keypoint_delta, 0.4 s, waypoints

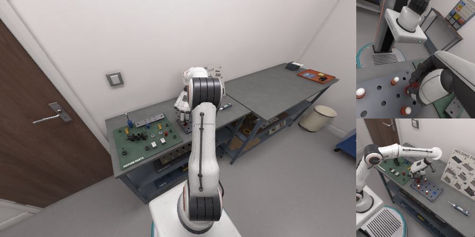R 59 591 586, 1 100 -1, -36 -1 -93, 13, tips 26 48 175, 33 78 176, 9 88 178, -15 61 79, -32 60 72. Base. Head -28 45. Camera 658, 0 70 71, 100 0 0

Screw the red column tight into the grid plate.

R496498501494500498498501506t501499500i500501500m500500500r500500500l501500500 B501500501 E500500
